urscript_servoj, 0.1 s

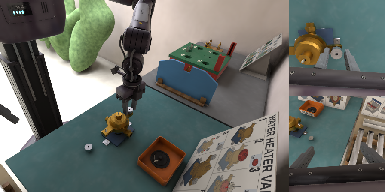R joints -22 127 -44 144 39 -18 -103, 385 -270 194, 74 30 -60, 42 -91 5, 110. L joints 84 29 -102 89 -75 -5 142, 492 119 88, 0 -1 -100, 12 99 -1, 35. Torso joints 747. Base. Camera 799 -279 548, -42 68 -61, 80 59 11
servoj([-0.3908, 2.2125, -0.7650, 2.5077, 0.6889, -0.3162, -1.8006]) # right
rq_move(0) # right
servoj([1.4741, 0.5127, -1.7774, 1.5480, -1.3038, -0.0788, 2.4853]) # left
rq_move(174) # left
set_torso([0.747])
set_base([0.000, 0.000, 0.0000])

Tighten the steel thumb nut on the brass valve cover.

servoj([-0.3916, 2.2115, -0.7647, 2.5069, 0.6887, -0.3164, -1.8010]) # right
servoj([1.4521, 0.5141, -1.7461, 1.5427, -1.3243, -0.0983, 2.6602]) # left
set_base([0.000, 0.000, -0.0001])
